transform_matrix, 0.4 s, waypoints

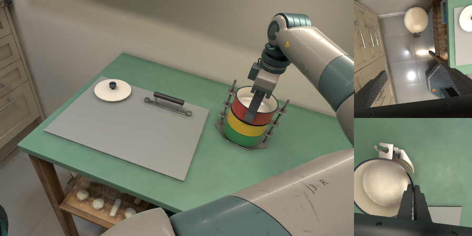R 660 -415 133, 0 0 -100, -99 14 0, 4. L 587 403 330, 0 0 -100, 0 -100 0, 128. Base. Camera 82 -320 584, 72 15 -68, 31 -94 13
right matrix: -0.137 -0.991 0.000 0.660 -0.991 0.137 -0.005 -0.415 0.005 -0.001 -1.000 0.133; gripper: 0.004
left matrix: 1.000 0.000 -0.003 0.587 0.000 -1.000 -0.001 0.403 -0.003 0.001 -1.000 0.330; gripper: 0.128
base: 0.000 0.000 0.000

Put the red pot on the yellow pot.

right matrix: -0.137 -0.991 0.005 0.660 -0.991 0.137 -0.005 -0.414 0.004 -0.005 -1.000 0.129; gripper: 0.000
left matrix: 1.000 0.000 -0.002 0.587 0.000 -1.000 -0.001 0.403 -0.002 0.001 -1.000 0.330
base: 0.000 0.000 0.001
